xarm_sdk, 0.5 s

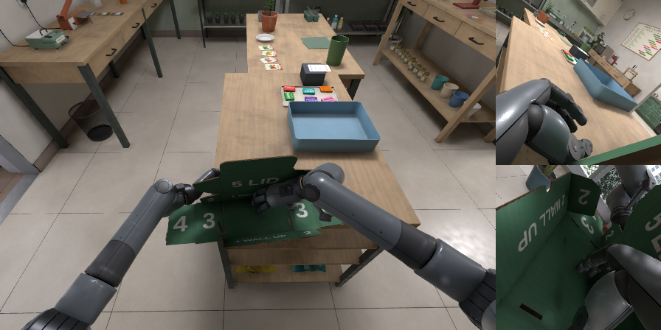R 507 -86 797, 24 4 -97, -2 100 4, 96, tips 18 -12 121, 29 101 125, 6 108 124, -18 108 121. L 567 45 838, -8 -96 -27, -100 8 0, 20, tips 17 -29 123, 25 -65 125, 6 -65 125, -14 -65 121. Base. Head 0 49. Camera 125 0 1438, 66 0 -75, 0 -100 0
right.set_servo_cartesian([507.3, -86.1, 797.5, 177.8, 14.2, -179.1])
right.set_gripper_position(850)
right.move_thumb(18.4, -12.4, 121.4)
right.move_index(28.6, 101.2, 124.9)
right.move_middle(5.6, 107.6, 124.3)
right.move_ring(-18.1, 107.9, 120.7)
left.set_servo_cartesian([567.5, 45.4, 838.4, -179.9, -74.5, -95.0])
left.set_gripper_position(176)
left.move_thumb(17.1, -28.7, 123.4)
left.move_index(25.2, -65.1, 124.7)
left.move_middle(5.6, -65.0, 124.6)
left.move_ring(-14.2, -65.4, 120.9)
base.move(0.0, 0.0, 0.0)
head.move(0.0, 48.7)

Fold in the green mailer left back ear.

right.set_servo_cartesian([509.6, -89.4, 784.8, 178.0, 13.2, -181.1])
right.set_gripper_position(753)
right.move_thumb(25.9, -9.0, 122.0)
right.move_index(27.1, 91.1, 126.5)
right.move_middle(5.6, 107.6, 124.2)
right.move_ring(-18.1, 109.6, 120.2)
left.set_servo_cartesian([572.0, 85.2, 834.5, -175.4, -72.0, -89.0])
left.set_gripper_position(340)
left.move_thumb(15.2, -12.9, 122.8)
left.move_index(25.9, -71.1, 124.8)
left.move_middle(5.6, -70.5, 124.6)
left.move_ring(-15.0, -71.5, 120.9)
base.move(0.1, 0.0, 0.0)
